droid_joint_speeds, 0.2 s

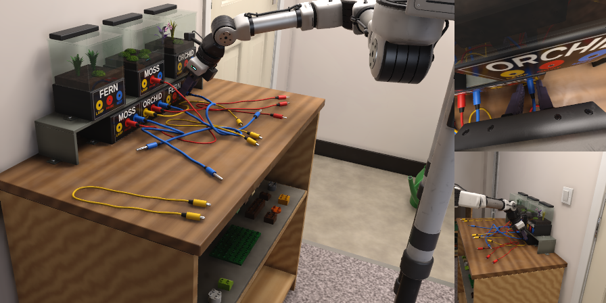R joints 71 95 -101 102 73 -52 38, 831 -181 47, 52 0 -85, 0 -100 0, 25. Torso joints 602. Camera 166 1032 525, 35 -83 -44, -91 -42 5

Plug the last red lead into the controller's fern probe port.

[0.18, 0.09, 0.10, 0.23, 0.04, -0.09, 0.09, 0.78, 0.000]
